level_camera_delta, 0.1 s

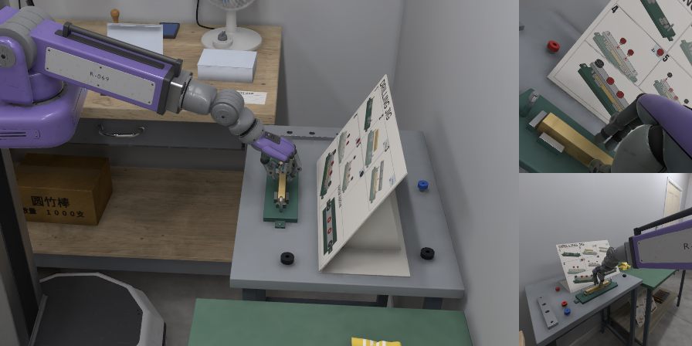R 65 957 1385, 9 100 -2, 99 -9 -9, 17, tips 15 32 121, 24 64 123, 6 65 122, -8 28 66, -17 31 57. Base. Camera 1844, 1 57 82, 100 -1 0

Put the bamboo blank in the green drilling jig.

R500473500501500506513t500494500i500507500m500506500r499501505l499500507
